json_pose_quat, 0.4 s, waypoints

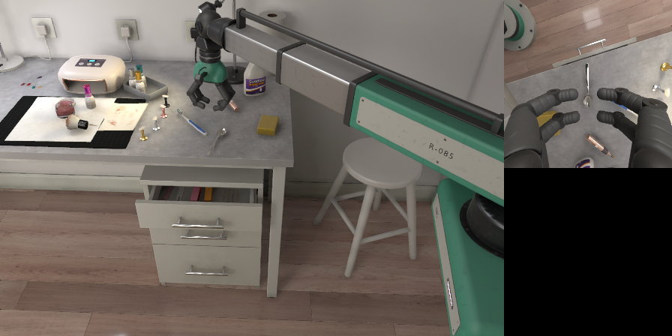R 725 -484 400, 1 7 -100, 100 -10 0, 24, tips 18 -20 130, 18 20 130, -18 20 130, -18 -20 131. Camera 379 615 1090, 15 -76 -63, -98 -20 1
{"arm": {"position": [0.725, -0.484, 0.400], "rotation": [0.022, -0.740, -0.671, -0.024], "gripper": 0.024, "thumb": [0.018, -0.020, 0.130], "index": [0.018, 0.020, 0.130], "middle": [-0.018, 0.020, 0.130], "ring": [-0.018, -0.020, 0.131]}}

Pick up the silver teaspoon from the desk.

{"arm": {"position": [0.725, -0.484, 0.292], "rotation": [0.024, -0.740, -0.671, -0.025]}}
